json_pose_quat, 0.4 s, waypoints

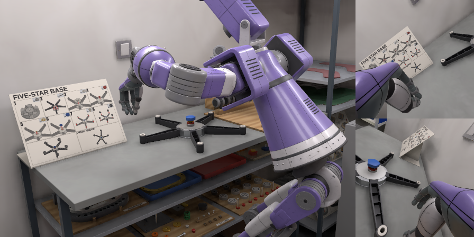R 540 -312 133, -5 3 -100, 59 81 0, 58, tips 15 10 124, 24 83 126, 6 84 125, -10 40 66. L 380 339 222, 0 0 -100, -97 24 0, 0, tips 14 -41 123, 22 -50 125, 4 -50 125, -13 -51 122. Base. Camera -567 1254 582, 61 -74 -29, -78 -62 -4
{"right": {"position": [0.540, -0.312, 0.133], "rotation": [0.027, -0.308, -0.951, -0.007], "gripper": 0.058, "thumb": [0.015, 0.010, 0.124], "index": [0.024, 0.083, 0.126], "middle": [0.006, 0.084, 0.125], "ring": [-0.010, 0.040, 0.066]}, "left": {"position": [0.380, 0.339, 0.222], "rotation": [0.000, 0.617, -0.787, -0.001], "gripper": 0.000, "thumb": [0.014, -0.041, 0.123], "index": [0.022, -0.050, 0.125], "middle": [0.004, -0.050, 0.125], "ring": [-0.013, -0.051, 0.122]}, "base": [0.000, 0.000, 0.000]}

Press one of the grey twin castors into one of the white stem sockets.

{"right": {"position": [0.540, -0.313, 0.133], "rotation": [0.026, -0.308, -0.951, -0.008], "gripper": 0.059}, "left": {"position": [0.380, 0.338, 0.222], "rotation": [0.002, 0.613, -0.790, -0.001], "thumb": [0.015, -0.044, 0.123], "index": [0.021, -0.048, 0.125], "middle": [0.004, -0.049, 0.124]}, "base": [-0.027, -0.046, 0.063]}
